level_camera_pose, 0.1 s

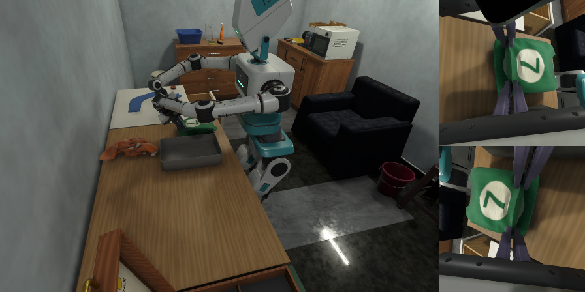R -227 739 1319, 46 88 11, -83 47 -29, 6. L -197 735 1209, 33 84 43, 83 -47 29, 7. Base. Camera 1592, 1 58 81, 100 -2 0
R443685580546588511417547471006 L451684552533584543583453529007 B500500500

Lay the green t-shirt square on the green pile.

L450684552533584543583453530005
